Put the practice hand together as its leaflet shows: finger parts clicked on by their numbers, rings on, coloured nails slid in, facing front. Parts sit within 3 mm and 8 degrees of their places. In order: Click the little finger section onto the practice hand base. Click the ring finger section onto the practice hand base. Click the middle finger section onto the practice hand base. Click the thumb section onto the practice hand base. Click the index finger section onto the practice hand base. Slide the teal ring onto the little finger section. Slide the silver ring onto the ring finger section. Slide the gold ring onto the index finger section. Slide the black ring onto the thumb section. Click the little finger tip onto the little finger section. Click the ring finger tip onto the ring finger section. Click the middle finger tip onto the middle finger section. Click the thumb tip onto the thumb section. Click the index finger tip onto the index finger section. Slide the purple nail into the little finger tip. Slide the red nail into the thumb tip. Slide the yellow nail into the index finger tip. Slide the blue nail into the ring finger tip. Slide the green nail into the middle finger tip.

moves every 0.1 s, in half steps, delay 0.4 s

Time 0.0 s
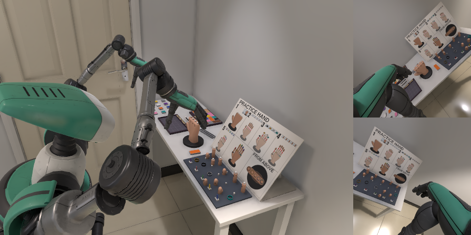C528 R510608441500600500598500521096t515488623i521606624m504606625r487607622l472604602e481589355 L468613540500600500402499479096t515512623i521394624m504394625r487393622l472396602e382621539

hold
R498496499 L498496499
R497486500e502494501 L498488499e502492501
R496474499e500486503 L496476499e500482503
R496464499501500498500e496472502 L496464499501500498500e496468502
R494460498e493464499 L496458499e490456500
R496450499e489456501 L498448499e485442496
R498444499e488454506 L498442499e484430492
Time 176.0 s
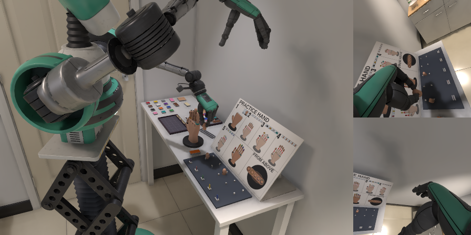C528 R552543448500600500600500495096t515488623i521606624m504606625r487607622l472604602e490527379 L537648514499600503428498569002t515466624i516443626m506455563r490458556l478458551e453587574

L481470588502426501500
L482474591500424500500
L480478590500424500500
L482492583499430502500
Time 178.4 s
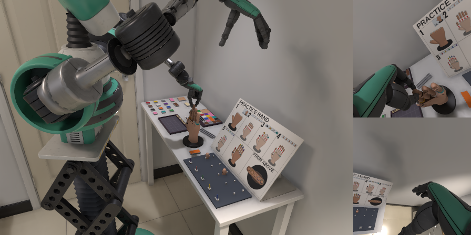C528 R552543448500600500600500495096t515488623i521606624m504606625r487607622l472604602e490527379 L527646557496600500412497453002t515466624i516443626m506455563r490458556l478458551e441552578

L499524502
L501522503
hold
hold
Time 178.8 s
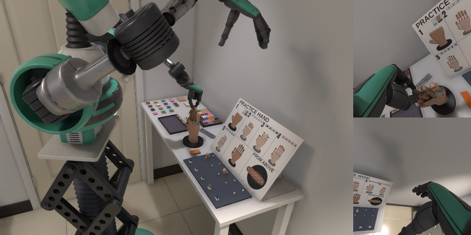C528 R551543448500600500600500495096t515488623i521606624m504606625r487607622l472604602e490527379 L527647557497600501412497453002t515466624i516443626m506455563r490458556l478458551e441553578

L500510500
L500502500
L500496500
L500490500
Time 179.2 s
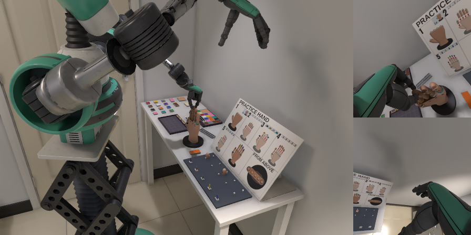C528 R551543448500600500600500495096t515488623i521606624m504606625r487607622l472604602e490527379 L527648557497600501412498452002t514466624i516443626m506455563r490458556l478458551e441554578

L501490498
hold
hold
hold
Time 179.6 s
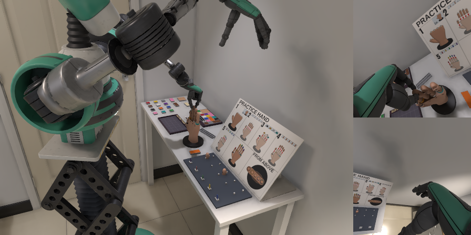C528 R552543448500600500600500495096t515488623i521606624m504606625r487607622l472604602e490527379 L527648557496600500412497452002t514466624i516444626m506455563r490458556l478458551e441554578

hold
Lt500493498i501508497r500499500
Lt500499500i500499500r500500499
Lt500501500r500501500
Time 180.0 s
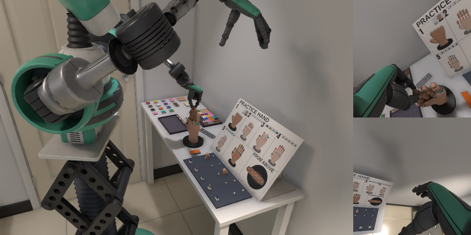C528 R552543448500600500600500495096t515488623i521606624m504606625r487607622l472604602e490527379 L527647557496600500412497452002t515466624i516443626m506455563r490458556l478458551e441553578

Lt500501500i500498500r500501500
Lt501502500i500498500
Lt500503500i499497500r500499500
Lt500506500i499491500m500502503r500500503l500502503
Lt500504500i499492500m500501503r500501503l500501503
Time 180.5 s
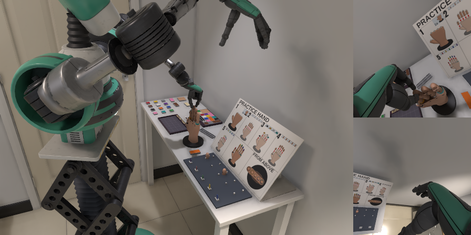C528 R552543448500600500600500495096t515488623i521606624m504606625r487607622l472604602e490527379 L527647557497600500412497452004t514468625i516442626m506455563r490458556l478458551e441553578

Lm500501508r500501507l501502506
Lt501500500i500499500l500500504
Lm500500504l500500503
Li500501499m500500502r500500502l500500502
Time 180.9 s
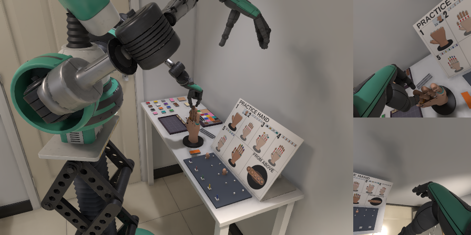C528 R552543448500600500600500495096t515488623i521606624m504606625r487607622l472604602e490527379 L527646557497600500412497452008t514471624i515439626m506455564r490458556l478458551e441553578

Lm500500502r500500502
Lr500500502
Lm500500502r500500502l500500501
Lm500500502
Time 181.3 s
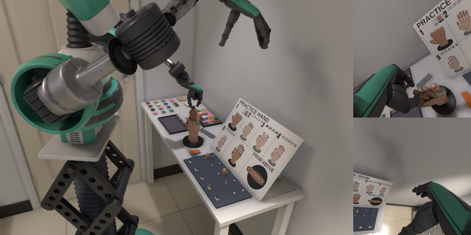C528 R552543448500600500600500495096t515488623i521606624m504606625r487607622l472604602e490527379 L527646557496600500412497452012t515473624i515434626m506457571r490459563l478460557e441553578

hold
L499498497l501501501
L502486489502504501500
L508476477503508502500
L520484451508516503500
L528504423512522503500
L534528407515526503500
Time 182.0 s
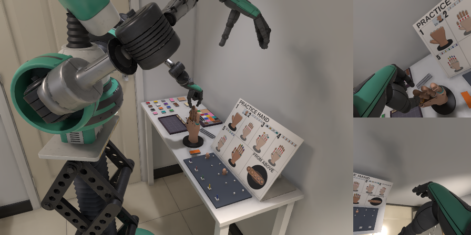C528 R552543448500600500600500495096t515488623i521606624m504606625r487607622l472604602e490527379 L527646557496600500412497452012t515473624i515434625m507457574r490460566l478461559e441553578

L535542409515528503500
L533558412515526503500
L532566418514526500500
L528574423513524499500
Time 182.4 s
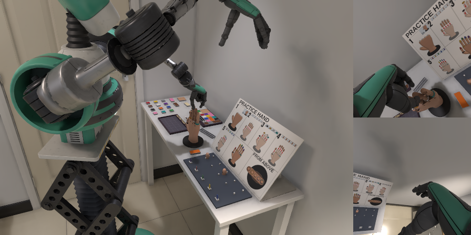C528 R551543448500600500600500495096t515488623i521606624m504606625r487607622l472604602e490527379 L531645546495600507407498463012t515473624i515434625m507457574r490460566l479461559e444560578

L524580430513522499500
L521588438511518498500e530576450
L518594450508516498500
L514594464506512499500
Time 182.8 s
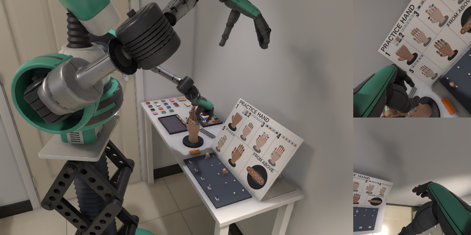C528 R552543448500600500600500495096t515488623i521606624m504606625r487607622l472604602e490527379 L538656529496598518402499481012t515473624i515434625m507457574r490460566l479461559e452589574

L508588477504508498500
L503570488
L499552497
L500528500
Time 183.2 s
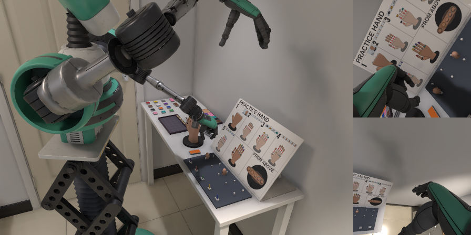C528 R552543448500600500600500495096t515488623i521606624m504606625r487607622l472604602e490527379 L543674517498597525400500493012t515473624i515434625m507457574r490460566l479461559e459605564

L499512502
hold
hold
hold
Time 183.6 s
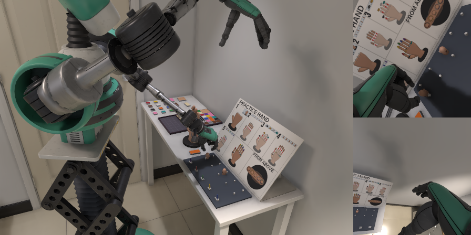C528 R552543448500600500600500495096t515488623i521606624m504606625r487607622l472604602e490527379 L543687514500596527400501496012t515473624i515434625m507457574r490460566l479461559e459613557

L496502502501500503500
L493504503500498504500
L496510502
L497514501
L498516499
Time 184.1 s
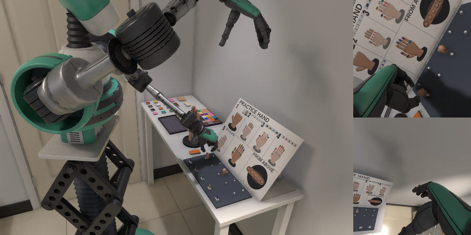C528 R552543448500600500600500495096t515488623i521606624m504606625r487607622l472604602e490527379 L543687514500596526400502496012t515473624i515434625m507457574r490460566l479461559e459613557

L500514500
L502512501
L500508500
hold
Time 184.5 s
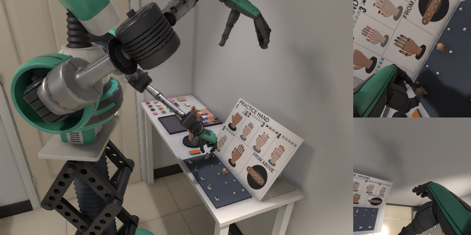C528 R552543448500600500600500495096t515488623i521606624m504606625r487607622l472604602e490527379 L543689515498596526400500495012t515473624i515434625m507457574r490460566l479461559e459614557

hold
Lt500497500i500502500
Lt500495500i500504500
Lt500495500
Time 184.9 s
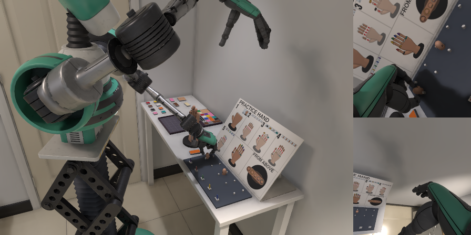C528 R552543448500600500600500495096t515488623i521606624m504606625r487607622l472604602e490527379 L543692515498596526400500495012t515473624i515434625m507457574r490460566l479461559e459615556

Lt500495500i500504500
Lt500495500i501504500
Lt500496500i501504500
Lt500495500i501504500
Lt500499500i500501500
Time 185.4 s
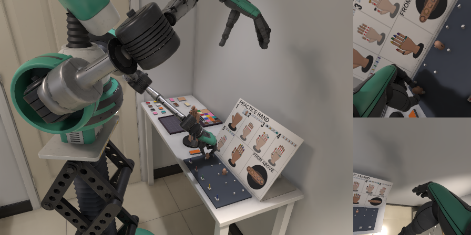C528 R552543448500600500600500495096t515488623i521606624m504606625r487607622l472604602e490527379 L542692515498596526400500495007t515469624i515436625m507457574r490460566l479461559e459615556

Lt500494498i500505498m500500499
Lt501489496i501510496m500500497r500500497l500500498
Lt501485494i502514495l501500497
L500496500t501486495m500500497r500500497
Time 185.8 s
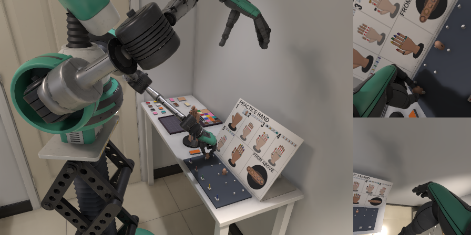C528 R552543448500600500600500495096t515488623i521606624m504606625r487607622l472604602e490527379 L543692515498596526400500495001t515465625i516440626m507457574r490460566l479461559e459615556

L500490500m500500497r500500497l501499497
L500484500m500500497r500500497
L500482500m500500497l500500498
Lm500500497r500500497l500500498
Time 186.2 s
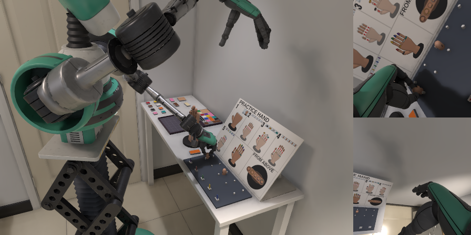C528 R552543448500600500600500495096t515488623i521606624m504606625r487607622l472604602e490527379 L543692515498596526400500495000t515463624i516441625m507457572r490460563l479461557e459615556

hold
Lm500500497r500499497l500499498
hold
Lm500500497l500499498
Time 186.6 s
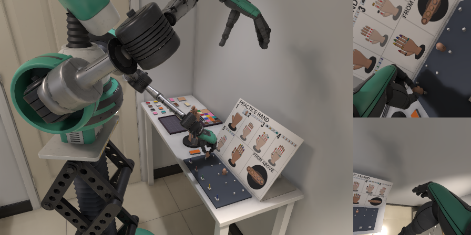C528 R552543448500600500600500495096t515488623i521606624m504606625r487607622l472604602e490527379 L542689515498597526400500495000t515463624i516441625m507456569r490460561l479460555e459614557

Lm500499498r500499499e509488504
Le518478509
L500498500e526472512
Lm500499499r499499499l500499500e526474512
Le524472511
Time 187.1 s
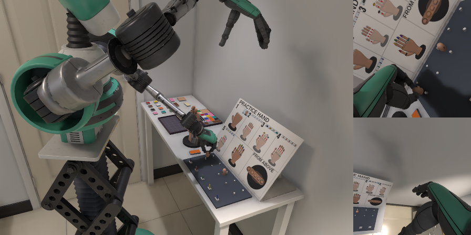C528 R552543448500600500600500495096t515488623i521606624m504606625r487607622l472604602e490527379 L543689515498596526400500495000t515463624i516441625m507456564r490459557l479459552e459614557

L496480500500504500500
L489458502499508502500
L472434506500522500500
L455416514500538500500
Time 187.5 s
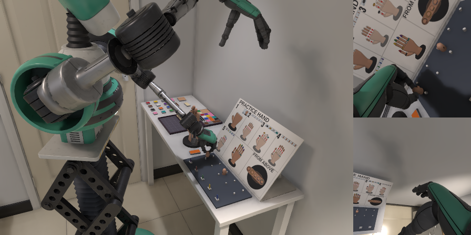C528 R552543448500600500600500495096t515488623i521606624m504606625r487607622l472604602e490527379 L543689515499596526400500495000t515463624i516441625m507455563r490458557l478458551e463609559

L440412523500554500500
L434414529500564500500
L433424533500572500500
L437432538499576502500
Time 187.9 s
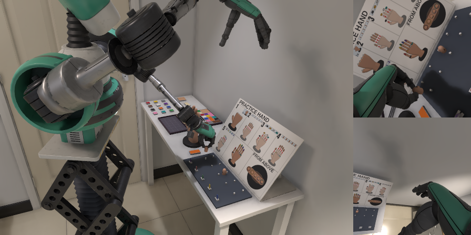C528 R552543448500600500600500495096t515488623i521606624m504606625r487607622l472604602e490527379 L539680516501596527400500505001t515463624i516441625m507455563r490458556l478458551e463602564

L451448535499566502500
L467462529497550501500
L477474521497540501500e467450503
L480478523497536501500
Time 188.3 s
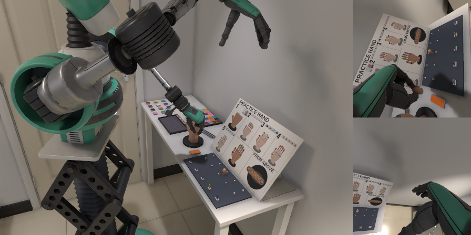C528 R552543448500600500600500495096t515488623i521606624m504606625r487607622l472604602e490527379 L527663522513596524412500548001t515463624i516441625m507455563r490458556l478458551e450579577

L483478522498534499500
L486482522500532500500
L490484520500530500500
L491486521500528500500
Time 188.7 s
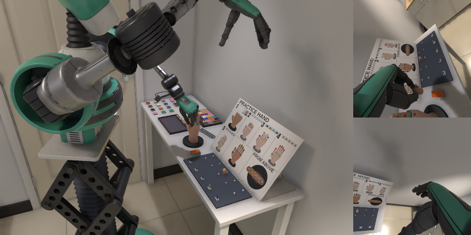C528 R552543448500600500600500495096t515488623i521606624m504606625r487607622l472604602e490527379 L520656527520597517434500575001t515463624i516441625m507455563r490458556l478458551e441562579

L490486520498528499500
L490486520498528499500e476514501
L486482529500542500500e477516502
L482476546500562500500
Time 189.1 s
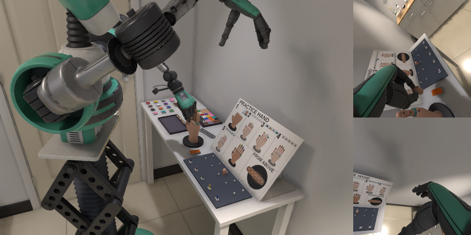C528 R552543448500600500600500495096t515488623i521606624m504606625r487607622l472604602e490527379 L518653531523597512451500587001t515463624i516441625m507455563r490458556l478458551e438554578

L485472557497576501500
L489476562497582501500
L496482564499582502500
L503486569499582502500
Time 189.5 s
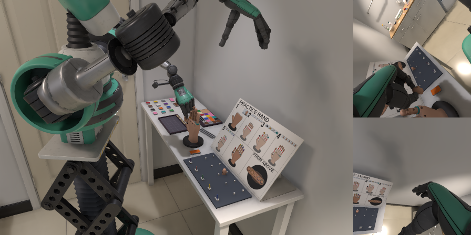C528 R552543448500600500600500495096t515488623i521606624m504606625r487607622l472604602e490527379 L515649536526596506474501597001t515463624i516441625m507455563r490458556l478458551e434556578

L511492571501580503500
L518498576501580503500
L528510578502580501500
L534522579502578501500
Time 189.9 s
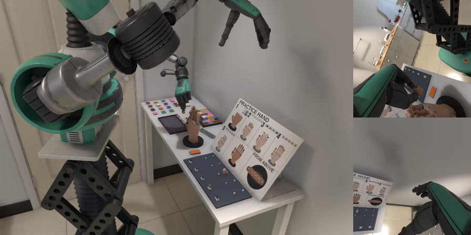C528 R552543448500600500600500495096t515488623i521606624m504606625r487607622l472604602e490527379 L513645548525596490529503596000t515463624i516441625m507455563r490458556l478458551e436560579

L532544561503560502500
L521570537503536502500
L510578518505518503500
L502568508
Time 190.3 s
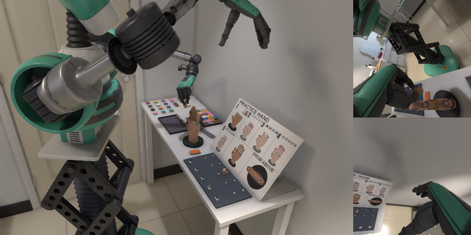C528 R552543448500600500600500495096t515488623i521606624m504606625r487607622l472604602e490527379 L517645563516596476575504566000t515463624i516441625m507455563r490458556l478458551e451571577

L499542502
hold
hold
hold
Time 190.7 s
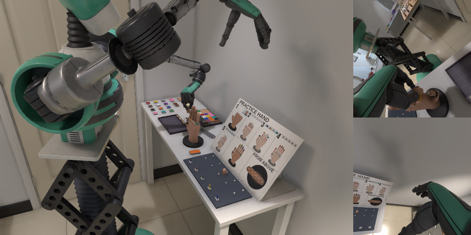C528 R552543448500600500600500495096t515488623i521606624m504606625r487607622l472604602e490527379 L521657569508596473589505546000t515463624i516441625m507455563r490458556l478458551e465582571

L502498501502506497500
L503498502502514494500
hold
hold
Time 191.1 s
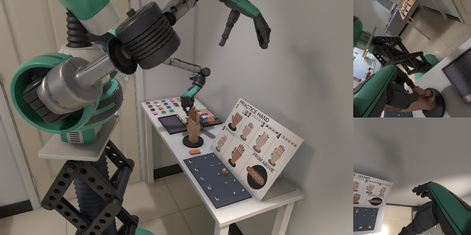C528 R552543448500600500600500495096t515488623i521606624m504606625r487607622l472604602e490527379 L521661569508596475589505546000t515463624i516441625m507455563r490458556l478458551e467585569

hold
L502504497500496504500
L502508494497492508500
L502506494
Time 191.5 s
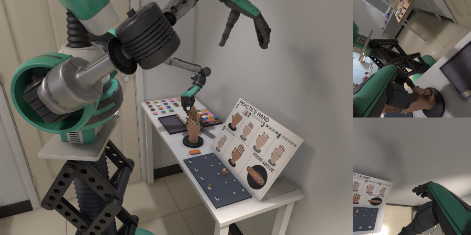C528 R552543448500600500600500495096t515488623i521606624m504606625r487607622l472604602e490527379 L521661570509596475591502541000t515463624i516441625m507455563r490458556l478458551e467584570

hold
hold
hold
L499502502
L500506500
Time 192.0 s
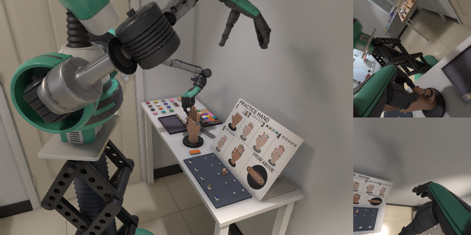C528 R552543448500600500600500495096t515488623i521606624m504606625r487607622l472604602e490527379 L521662569507596474590505544000t515463624i516441625m507455563r490458556l478458551e469586568

L500510500
L500510500
hold
hold
L500502500
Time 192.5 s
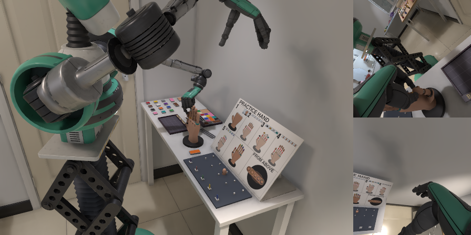C528 R552543448500600500600500495096t515488623i521606624m504606625r487607622l472604602e490527379 L521663569507596474590505544000t515463624i516441625m507455563r490458556l478458551e469586568

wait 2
L500508500
L500514500
L501520498e505518492
L502524501t503488496r500499499e503530488
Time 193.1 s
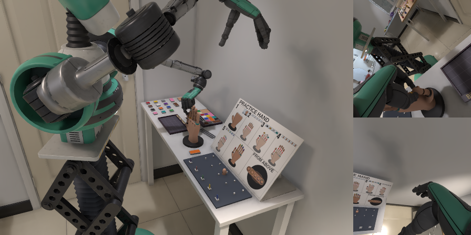C528 R552543448500600500600500495096t515488623i521606624m504606625r487607622l472604602e490527379 L521663569507596474590505544000t515463624i516441625m507455563r490458556l478458551e469587568

L501524503e499534487
L501520503e499528490
Lt502487496e499518494
hold
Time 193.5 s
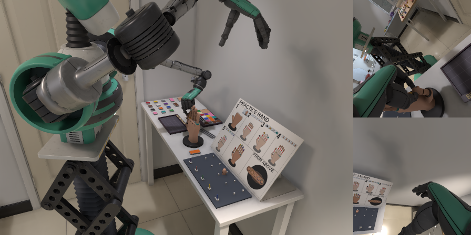C528 R551543448500600500600500495096t515488623i521606624m504606625r487607622l472604602e490527379 L521664569507596474590505544000t514463624i516441625m507455563r490458556l478458551e470588567

L501510503
L501502503
L502496501
L502490501
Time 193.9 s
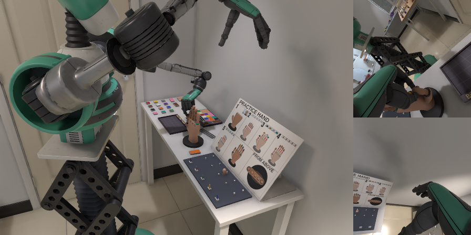C528 R551543447500600501600500495096t515488623i521606624m504606625r487607622l472604602e490527379 L521665569507596473590506544000t514463624i516440625m507455563r490457556l478458551e469592565

hold
hold
L498492499
hold
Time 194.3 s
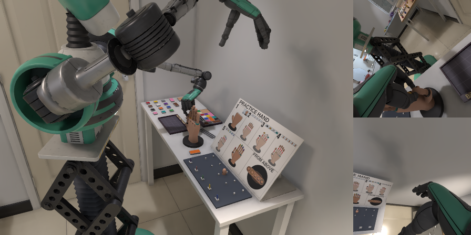C528 R552543448500600500600500495096t515488623i521606624m504606625r487607622l472604602e490527379 L521665569507596474590506544000t514462624i516440625m507455563r490457556l478458551e468592566

hold
hold
Lt500493498i501507498
Lt499500500i500501500
